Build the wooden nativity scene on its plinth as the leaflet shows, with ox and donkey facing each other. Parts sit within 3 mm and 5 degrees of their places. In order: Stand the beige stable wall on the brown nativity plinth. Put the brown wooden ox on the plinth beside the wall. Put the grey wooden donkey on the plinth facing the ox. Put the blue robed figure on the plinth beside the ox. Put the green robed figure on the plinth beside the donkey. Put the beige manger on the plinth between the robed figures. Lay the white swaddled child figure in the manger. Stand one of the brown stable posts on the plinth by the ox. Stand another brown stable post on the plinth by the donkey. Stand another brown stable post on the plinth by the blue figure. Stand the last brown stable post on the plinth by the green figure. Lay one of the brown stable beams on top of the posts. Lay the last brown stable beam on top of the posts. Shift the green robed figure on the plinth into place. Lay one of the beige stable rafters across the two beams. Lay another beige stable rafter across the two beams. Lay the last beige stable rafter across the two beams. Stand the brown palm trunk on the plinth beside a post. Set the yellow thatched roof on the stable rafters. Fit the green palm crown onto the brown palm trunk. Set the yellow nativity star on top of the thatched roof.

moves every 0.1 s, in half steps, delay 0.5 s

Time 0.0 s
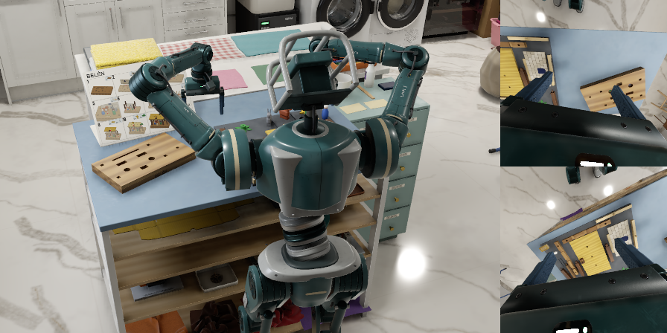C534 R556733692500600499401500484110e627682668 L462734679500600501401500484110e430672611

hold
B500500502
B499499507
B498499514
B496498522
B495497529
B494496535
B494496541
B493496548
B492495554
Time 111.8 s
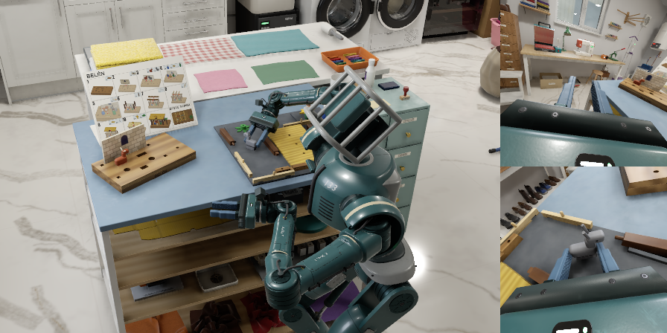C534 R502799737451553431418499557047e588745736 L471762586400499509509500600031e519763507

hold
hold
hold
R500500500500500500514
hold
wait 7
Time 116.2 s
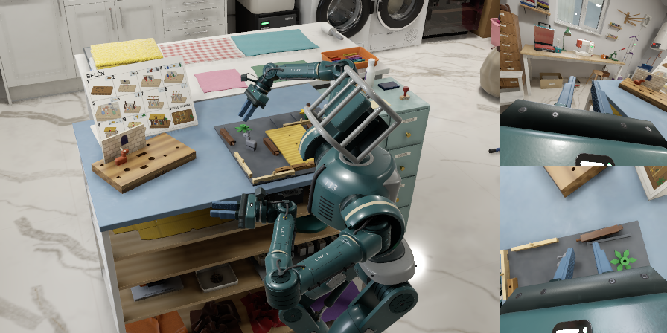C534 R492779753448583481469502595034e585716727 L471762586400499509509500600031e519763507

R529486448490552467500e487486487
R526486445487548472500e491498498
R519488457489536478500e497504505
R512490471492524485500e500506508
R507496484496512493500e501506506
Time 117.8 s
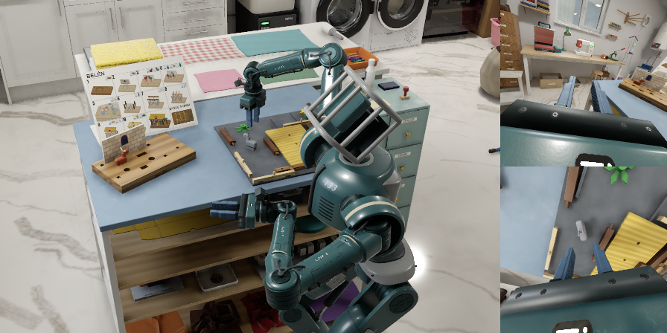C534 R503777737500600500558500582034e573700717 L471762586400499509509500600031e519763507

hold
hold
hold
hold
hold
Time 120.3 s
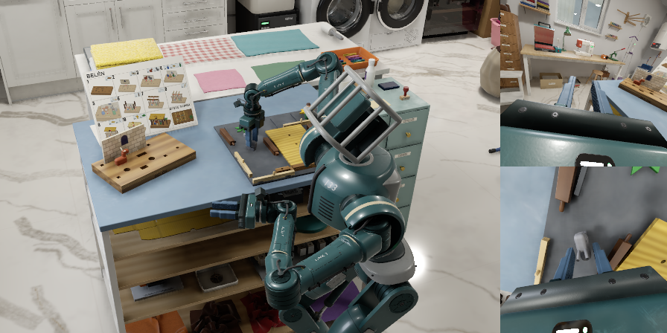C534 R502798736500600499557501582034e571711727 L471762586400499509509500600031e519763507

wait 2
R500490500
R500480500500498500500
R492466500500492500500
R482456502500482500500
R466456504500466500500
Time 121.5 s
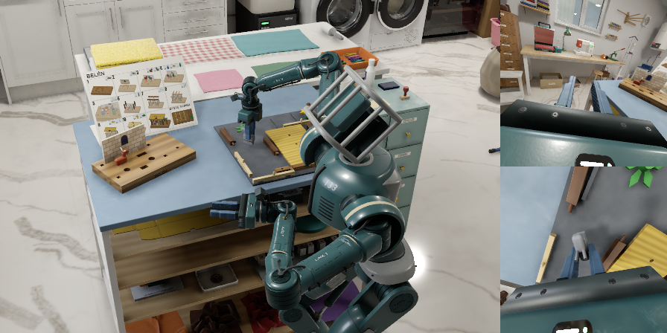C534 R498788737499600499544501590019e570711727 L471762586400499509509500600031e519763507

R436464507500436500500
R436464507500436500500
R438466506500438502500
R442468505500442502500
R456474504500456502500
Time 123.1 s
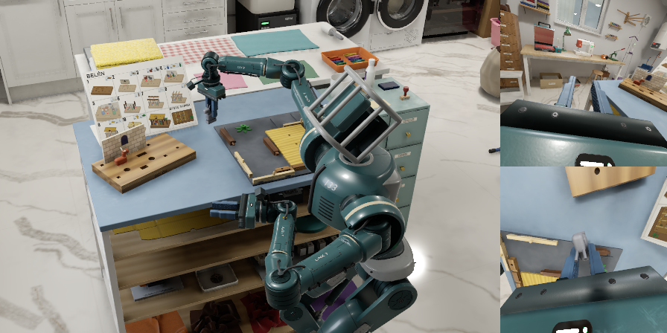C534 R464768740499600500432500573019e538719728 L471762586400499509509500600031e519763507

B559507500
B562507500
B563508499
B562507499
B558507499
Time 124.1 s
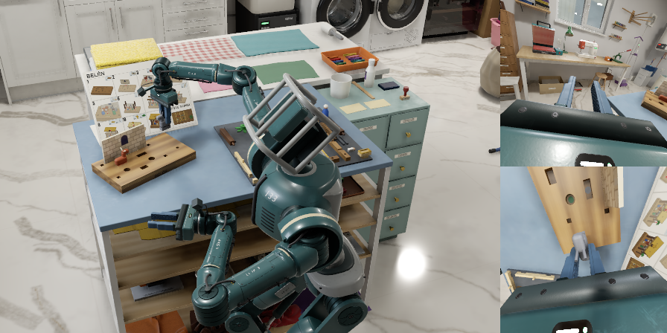C534 R418768727500600500432500574019e492719714 L424762573400500510510500600031e472763493

hold
hold
hold
hold
hold
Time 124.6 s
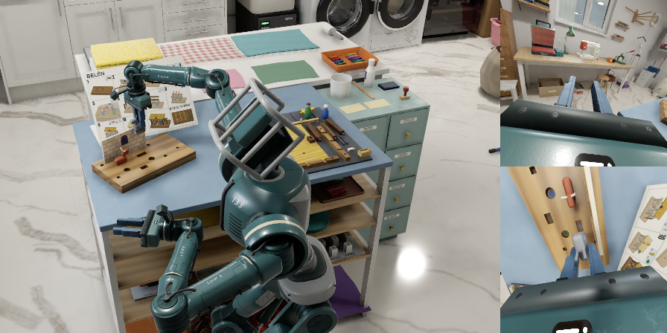C534 R397768721500600500432500574019e472719708 L403762567400500510510500600031e452763487

hold
R500510498
R501524496
R503542495
R503556493500498500500
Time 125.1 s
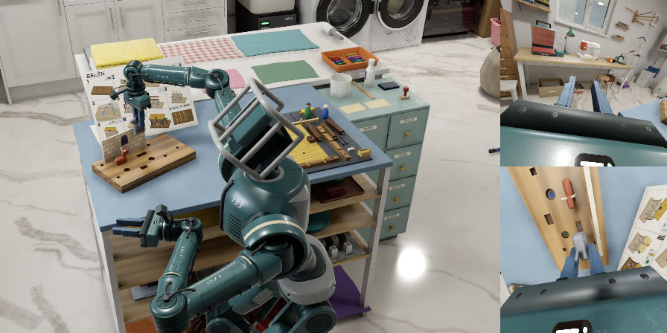C534 R398768721499600500432500574019e472719708 L404762567400499510510500600031e452763487

R500562492
R500558492
R503548495500500498500
R501536498
R500524498
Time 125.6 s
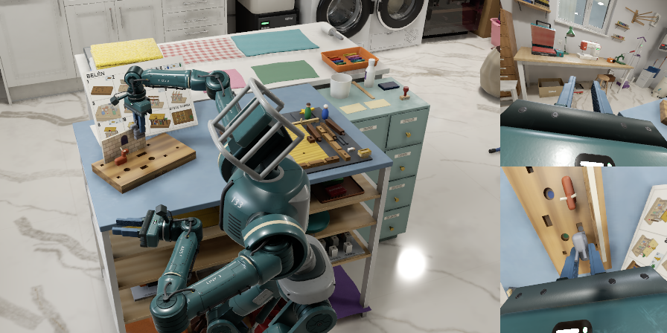C534 R398775720500600500432500573019e472721709 L404762567400499510510500600031e451763487

R500512500
R500504500
hold
hold
hold
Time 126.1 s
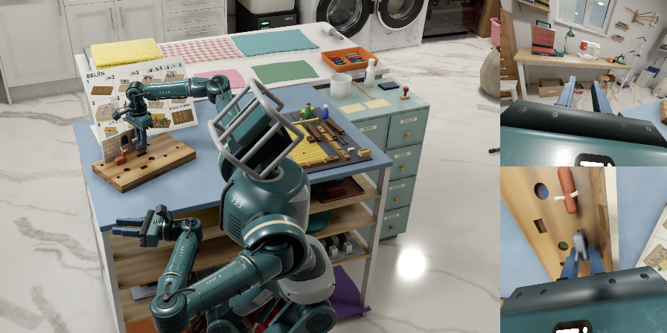C534 R398789718500600499432501573019e472727712 L404762567400500510510500600031e451763487

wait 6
R502500501502500500500
R502502501
R500504500502498500500
R500506500
R500508500
R500510500
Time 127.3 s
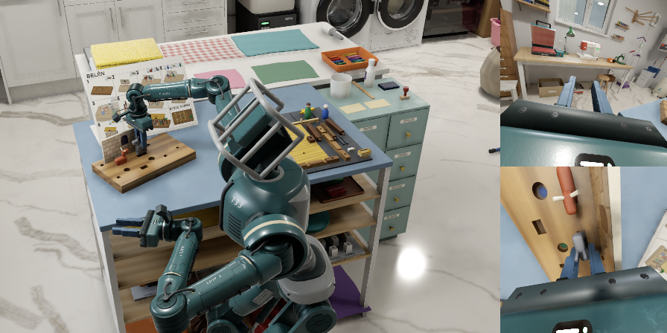C534 R398789719501600500432500573019e473727712 L404762567400499510510500600031e451763487

R500512500
R500500500
hold
hold
hold
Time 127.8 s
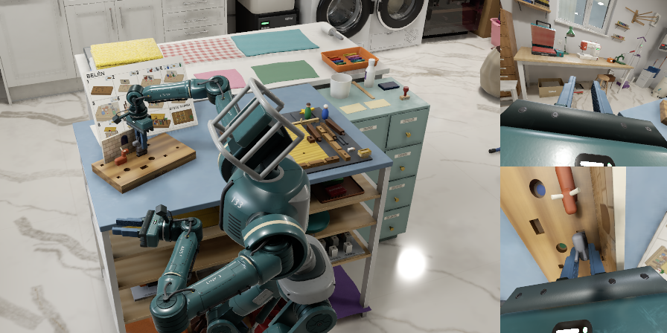C534 R398791719501600501431500572019e472727712 L404762567400499510510500600031e451763487

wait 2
R502500500
R502496500
R502492500
R500490500
R500490500
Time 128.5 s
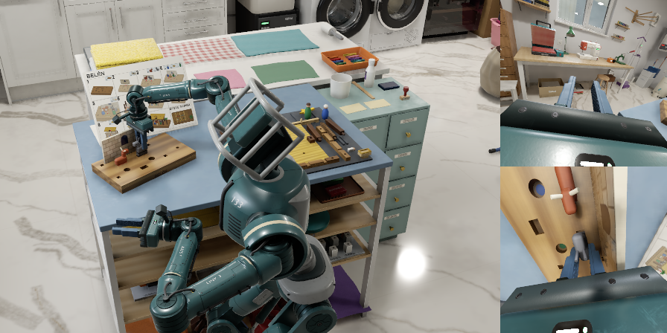C534 R398791719501600501431500572019e472727712 L404762567400499510510500600031e451763487

hold
hold
hold
hold
hold
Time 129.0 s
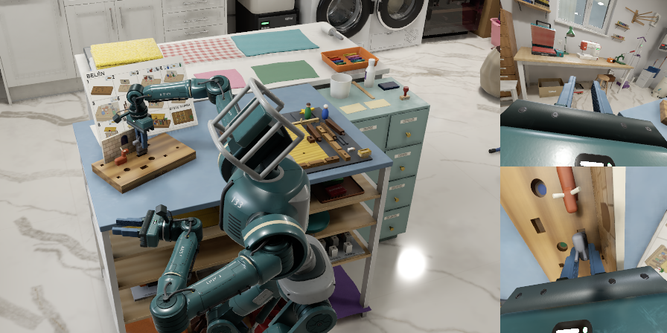C534 R399789719501600501431500572019e473727712 L404762567400499510510500600031e451763487

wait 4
R498500500
R498502500500502500500
R498504500
R498506500
R498508500
R500510500
R500510500
R500510500
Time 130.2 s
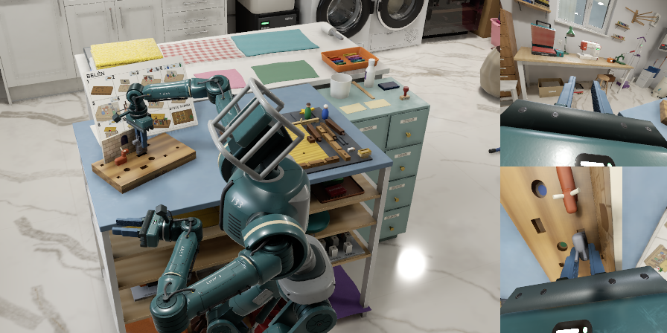C534 R398789719501600501432500573019e472727712 L404762567400499510510500600031e451763487

R500500500
hold
hold
hold
hold
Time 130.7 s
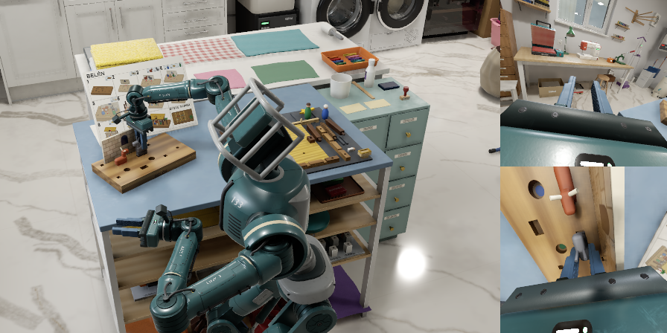C534 R398791719500600501432500573019e472727712 L404762567400499510510500600031e451763487

hold
R500496500500500498500
R500494500
R500492500
R500490500
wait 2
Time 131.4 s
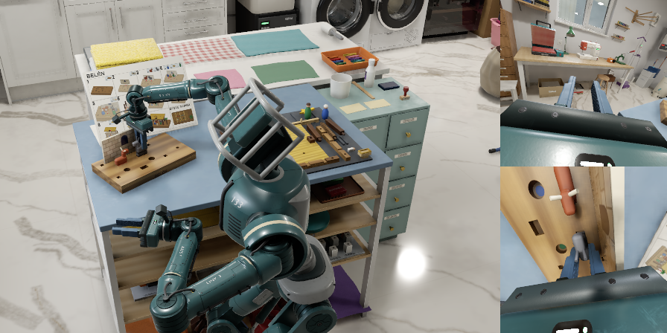C534 R398791719501600501432500573019e472727712 L404762567400499510510500600031e451763487

hold
hold
hold
hold
hold
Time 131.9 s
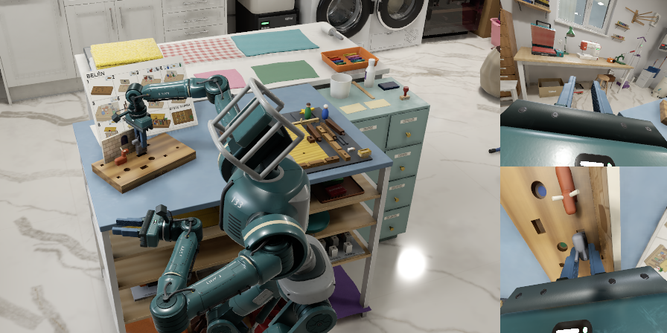C534 R398789719501600501432501573019e472726711 L404762567400499510510500600031e451763487

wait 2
R502502500502500500500
R502504500503500497500
R502504501503500495500
R502506501503500497500
R500508500
R500508500
R500510500
R500512500
R500500500
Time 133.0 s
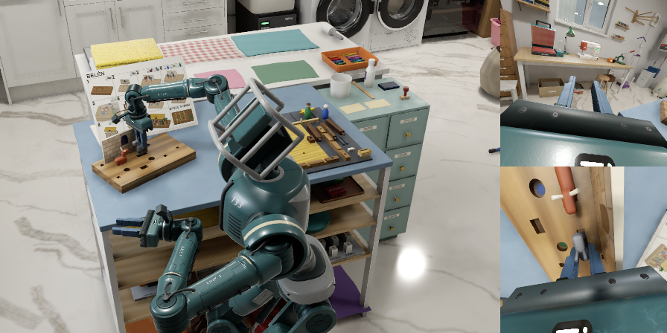C534 R399790719504600502432501573019e471726711 L404762567400499510510500600031e451763487

hold
hold
hold
hold
hold
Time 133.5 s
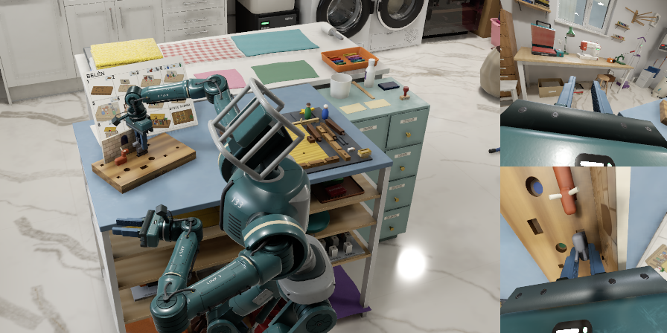C534 R399791719504600504432499573019e471726711 L404762566400499510510500600031e452763487

R500496500
R500492500
R500490500
R500490500
hold
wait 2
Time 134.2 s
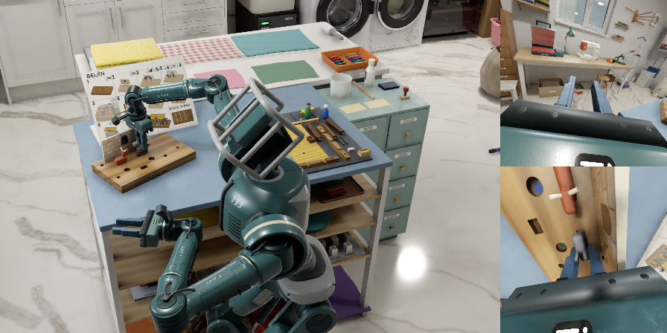C534 R399790719504600503432500573019e471726711 L404762567400499510510500600031e451763487

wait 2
R502502500500500498500
R502504501
R500506502
R500510500
R500512500
R500512500
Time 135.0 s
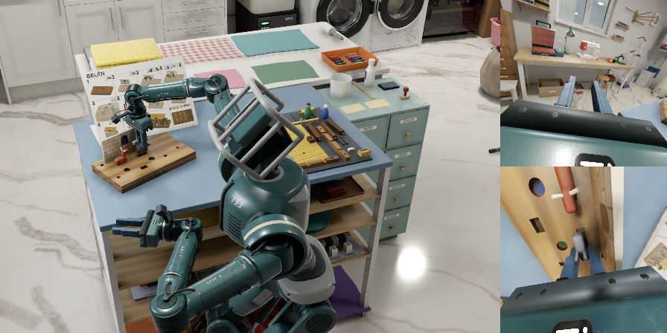C534 R399789719504600503432500573019e471725710 L404762567400499510510500600031e451763487

R500500500
hold
hold
hold
hold
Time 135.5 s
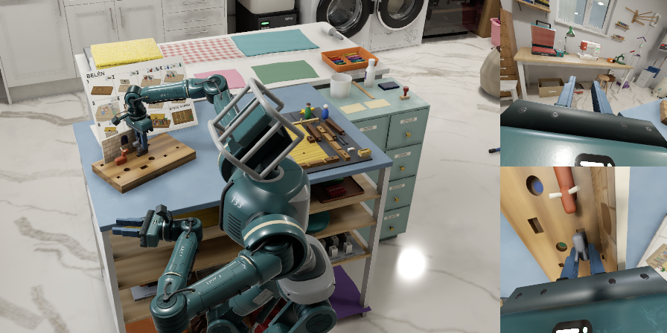C534 R399791719504600503432501573019e471726711 L404762567400499510510500600031e451763487

hold
hold
R500496500
R500492500
R500490500
R500490500
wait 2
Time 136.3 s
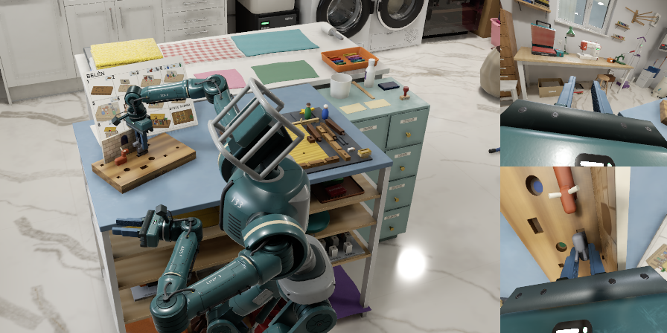C534 R399791719505600503432501573019e471726711 L404762567400499510510500600031e451763487

hold
hold
hold
R500502498
R500504498
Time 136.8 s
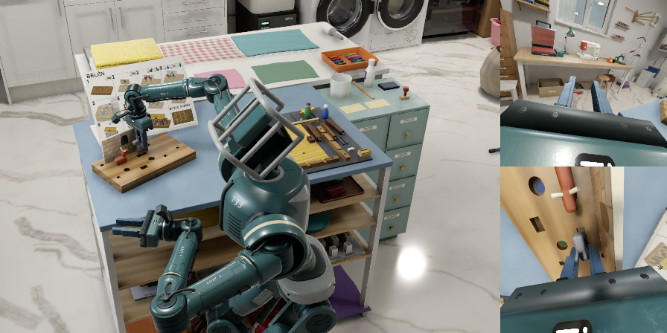C534 R399789719504600503432501573019e471725710 L404762567400499510510500600031e451763487

R500506498
R502510500
R500512500
R500510500
R500500500
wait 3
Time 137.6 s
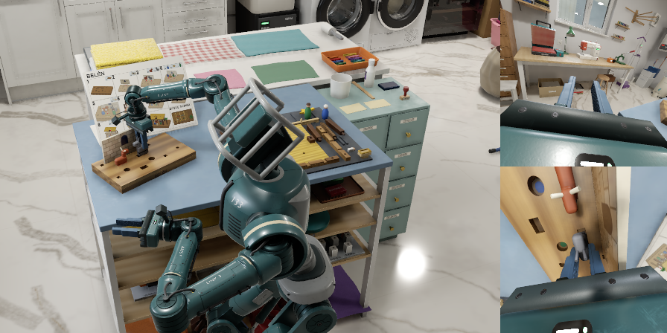C534 R399790719504600503432501573019e471725711 L404762567400499510510500600031e451763487

hold
hold
R500498500
R500494500
R500492500
R500492500
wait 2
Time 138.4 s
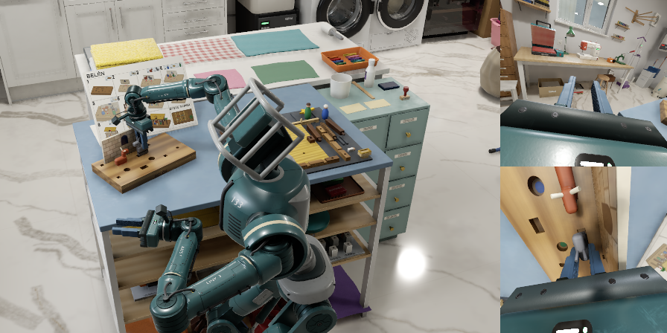C534 R399790719504600503432501573019e471725711 L404762567400499510510500600031e451763487

hold
R498500500
R498502500502500500500
R499502502
R499504502
R499506502
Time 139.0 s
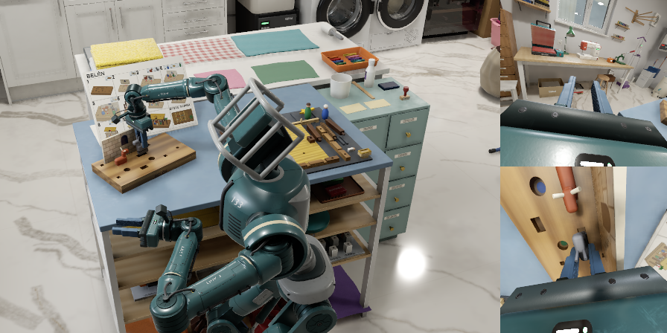C534 R399789719504600503432501573019e471725710 L404762567400499510510500600031e451763487

R498508500
R500510500
R500510500
R499512502
R500500500
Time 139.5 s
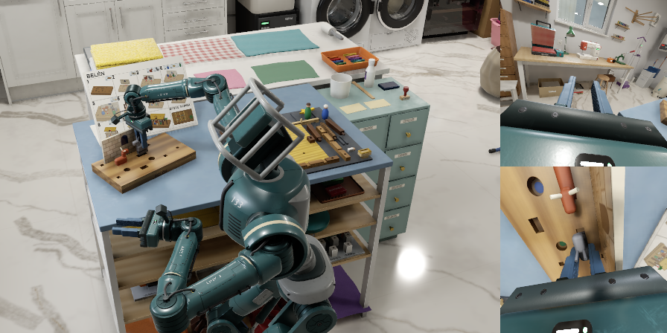C534 R399790719505600504432500573019e470725710 L404762567400499510510500600031e451763487

hold
hold
hold
hold
hold
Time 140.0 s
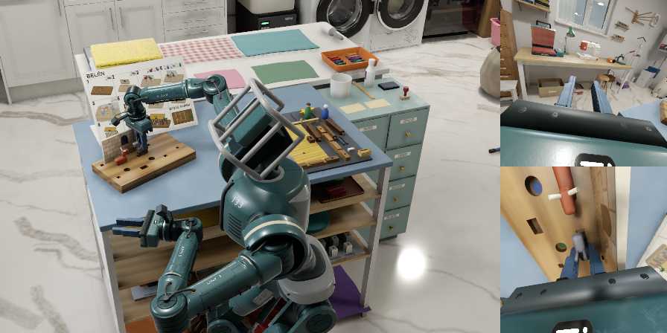C534 R399791719505600504432500573019e470725710 L404762566400499510510500600031e452763487

R499496502
R499492502
R498490500
R500490500
hold
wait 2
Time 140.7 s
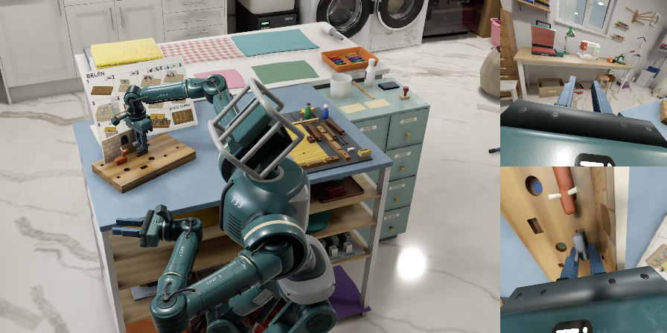C534 R398790719505600504432500573019e470725710 L404762567400499510510500600031e451763487

R501500498
R501502496
hold
R501504498498500500500
R501506496
R500510498
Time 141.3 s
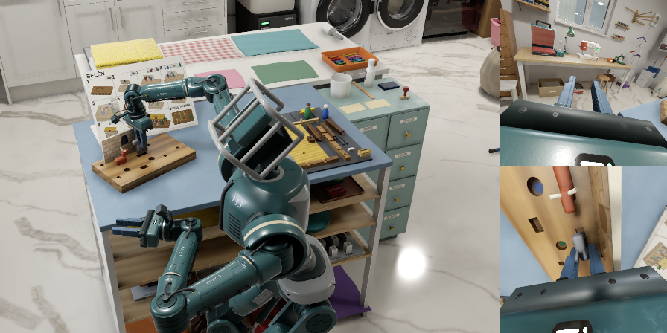C534 R398789719505600504432500573019e470725710 L404762567400499510510500600031e451763487

R500510500
R500510500
R500500500
hold
hold
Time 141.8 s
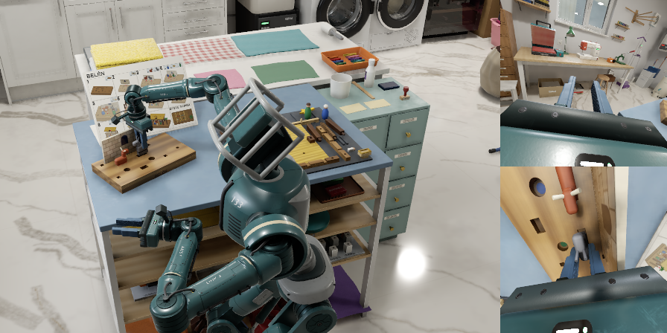C534 R399790718504600503432501573019e471725710 L404762567400499510510500600031e451763487

hold
hold
hold
R500498500
R500494500
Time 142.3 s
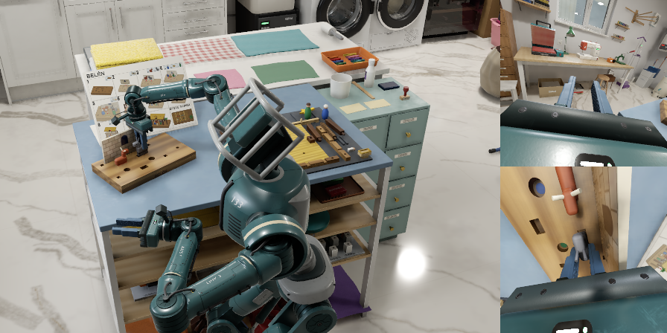C534 R399790718504600503432501573019e471725710 L404762567400500510510500600031e451763487

R500492500
R500492500
hold
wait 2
R500500502
R501502504
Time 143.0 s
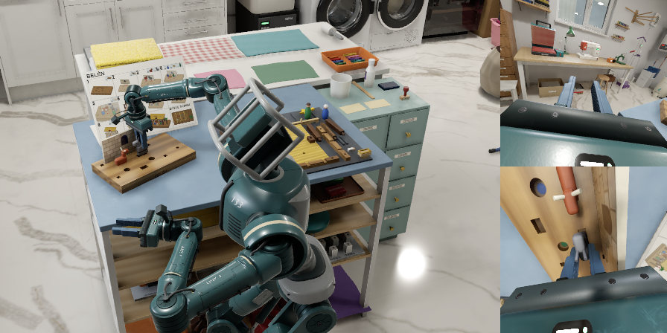C534 R399789718504600503432501573019e471725710 L404762567400499510510500600031e451763487

R499504504
R499504504
R501504504
R500508502
R500510500
R500512500
R500512500
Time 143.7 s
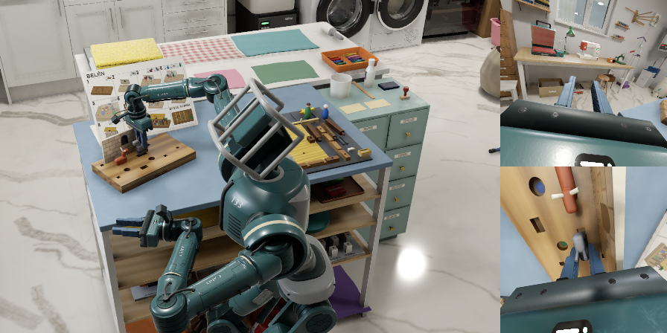C534 R399790719504600503432501573019e471725710 L404762567400499510510500600031e451763487

R500500500
hold
hold
hold
hold
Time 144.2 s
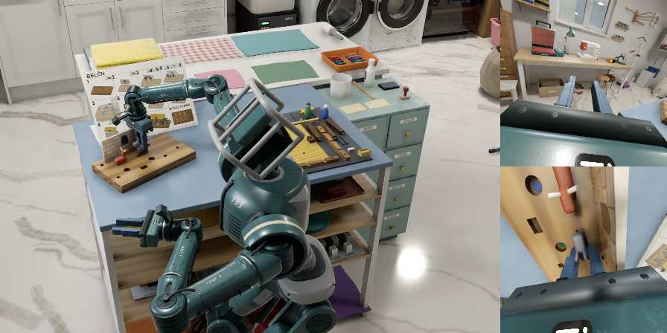C534 R399791719504600503432501573019e471726711 L404762567400499510510500600031e451763487

hold
R500496502
R500492502
R498490500
R498490499
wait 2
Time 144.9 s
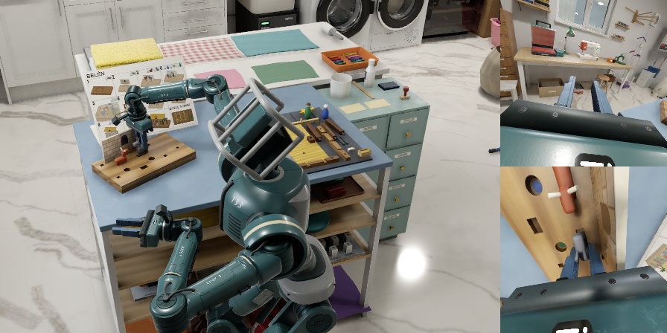C534 R399791719504600503432501573019e471726711 L404762567400499510510500600031e451763487

hold
hold
R500502500
R500504500
R500504498
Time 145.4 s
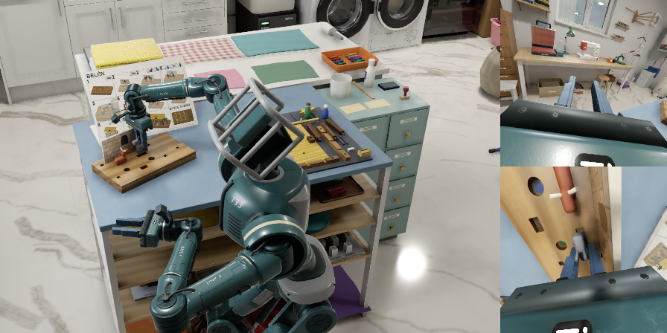C534 R399789719504600503432501573019e471725710 L404762567400499510510500600031e451763487

R498506499
R498508499
R500510500
R500510500
R499512502
R500500500
hold
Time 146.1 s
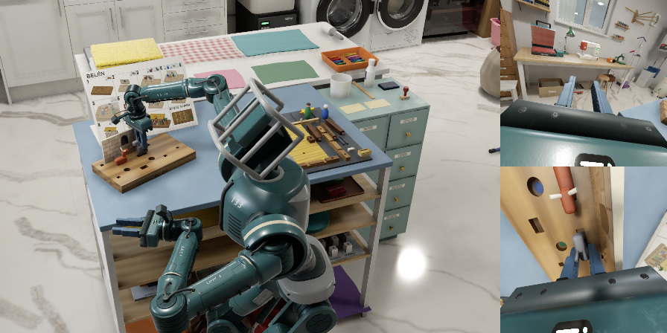C534 R398790719505600503432501573019e470725710 L404762567400499510510500600031e451763487

hold
hold
hold
hold
hold
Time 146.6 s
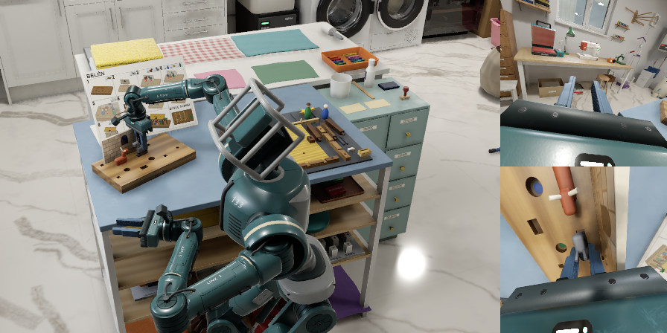C534 R398791719505600503432501573019e470725710 L404762566400499510510500600031e452763487

R499500502
hold
hold
R500500502502500501500
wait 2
R498498500
R498494500499500502500
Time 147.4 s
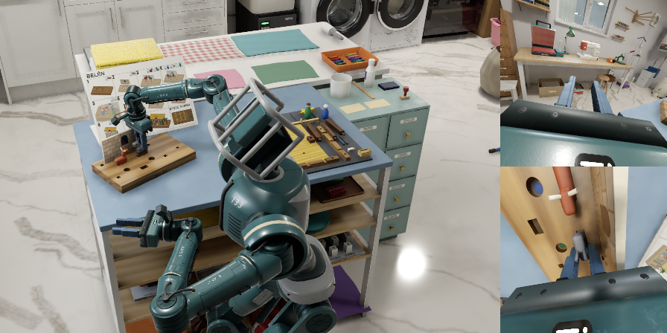C534 R398791719505600503432501573019e470725710 L404762567400499510510500600031e451763487

R498492499497500505500
R499494496497500505500
R499498496497500505500
hold
R500500500
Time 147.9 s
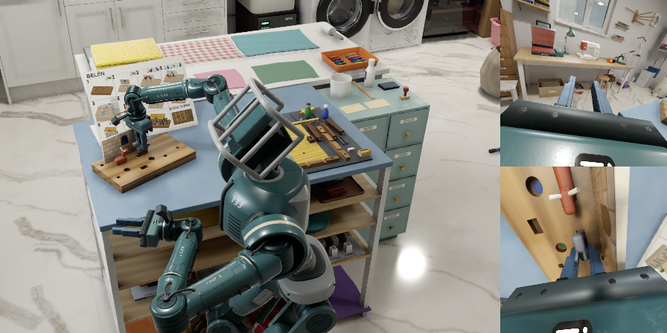C534 R398790719504600503431500573019e471725710 L404762567400499510510500600031e451763487

hold
hold
hold
hold
hold
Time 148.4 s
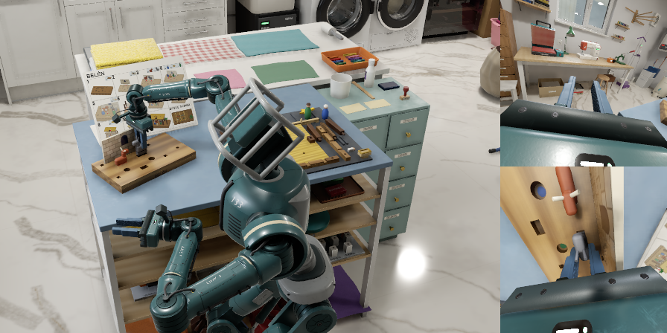C534 R398790718500600501432499573019e472726711 L404762567400499510510500600031e451763487

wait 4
R500502500
R500504498498502500500
R500506498
R500508500
R500510500
R500510500
R500510500
R500510500
R500510500
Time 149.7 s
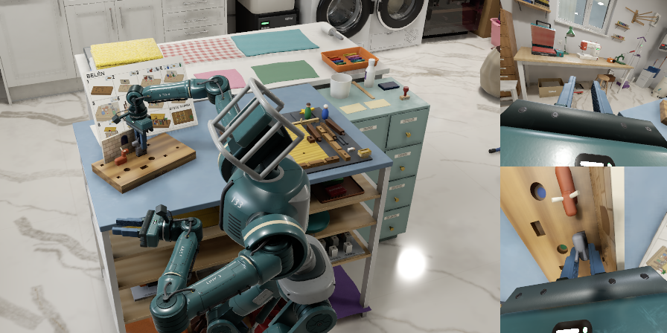C534 R398791718500600500432500573019e472727712 L404762567400499510510500600031e451763487

R500510500
R500508500
R500500500
hold
hold
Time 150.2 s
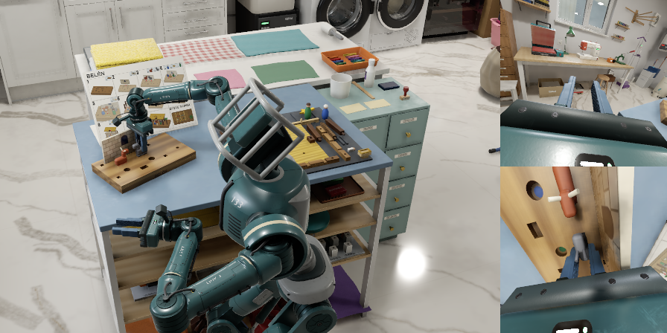C534 R398793718500600500432500573019e472728712 L404762567400499510510500600031e451763487

hold
hold
hold
R500500500500500500510
R500500500500500500509
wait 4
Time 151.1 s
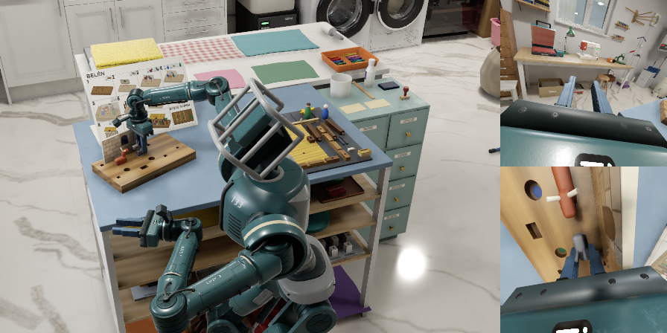C534 R398794718500600500432500573019e472728712 L404762567400499510510500600031e451763487

R500492500
R500484500
R500472500
R502462500500500500515
R505458497
R514460491
R531472483
R546482479502504500500
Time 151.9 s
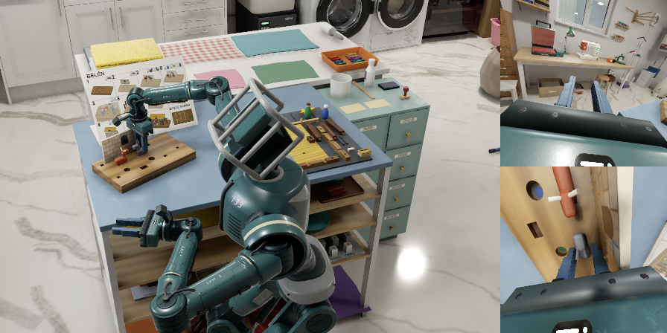C534 R398792718500600500432500573028e472728712 L404762567400499510510500600031e451763487

R559492497500510500500
R563496522500516500500
R561500551500522498500
R559498570500526498500
R558498581500528498500
